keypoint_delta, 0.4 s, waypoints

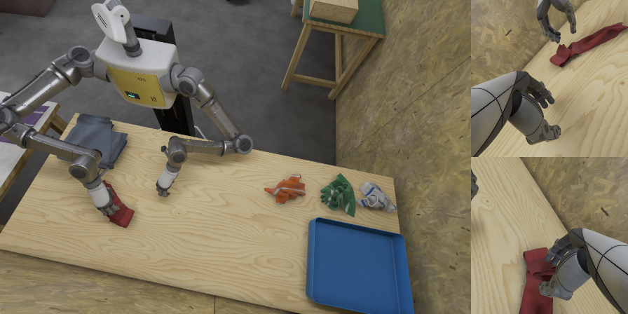R -484 1051 239, -5 100 5, 39 6 -92, 40, tips 14 23 134, 25 79 135, 7 79 135, -11 79 132. L -255 1076 331, 0 100 0, 53 0 85, 43, tips 14 -21 134, 25 -80 135, 6 -81 135, -11 -81 131. Base. Camera 1150, 7 90 42, 100 -8 0

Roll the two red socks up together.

R550522454451489496501504523t500500500i500500499m500500500r500500500 L500499500t500500500i500500500m500500500r500500500 B500500500
